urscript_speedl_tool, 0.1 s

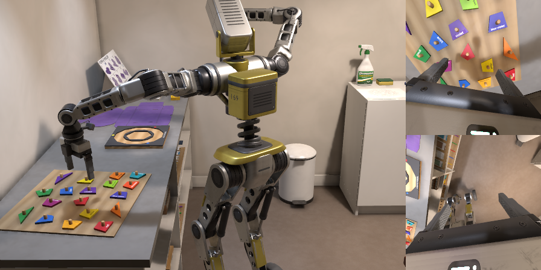R 129 439 2254, 0 100 0, 83 0 56, 110. L -439 655 1439, 3 100 8, 75 3 -66, 110. Base. Camera 794, -1 35 94, 100 3 0

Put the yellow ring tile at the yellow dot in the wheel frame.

speedl(in_tool([0.000, 0.000, 0.000, 0.00, 0.00, 0.00]), a=5) # right
rq_move(0) # right
speedl(in_tool([-0.069, 0.128, -0.058, -0.03, -0.15, -0.18]), a=5) # left
rq_move(0) # left
set_base([0.000, 0.000, 0.00])
